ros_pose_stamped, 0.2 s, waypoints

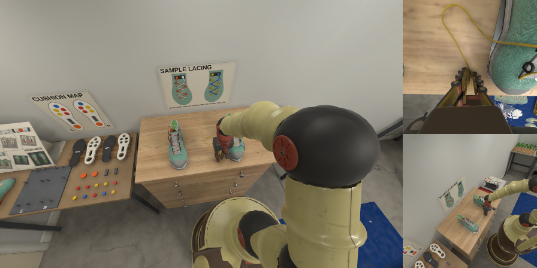R 401 23 969, 0 0 -100, 6 -100 0, 12. Camera 42 187 1728, 57 -9 -82, -16 -99 0
pose: {position: {x: 0.4013, y: 0.0229, z: 0.9692}, orientation: {x: 0.999, y: 0.032, z: 0.000, w: 0.000}}
gripper: {position: 0.0124}

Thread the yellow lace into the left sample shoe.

pose: {position: {x: 0.4013, y: 0.0225, z: 0.9660}, orientation: {x: 0.999, y: 0.032, z: 0.000, w: 0.000}}
gripper: {position: 0.0077}
